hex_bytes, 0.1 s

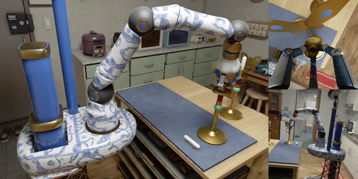R 392 337 781, 15 93 33, 40 24 -88, 25, tips 0 -22 148, 18 10 146, -16 10 145. Base. Camera 1410, 1 43 90, 100 -2 0

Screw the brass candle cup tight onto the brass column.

8018057F97FB7FDA7EED2800800800800800800800800800800800800
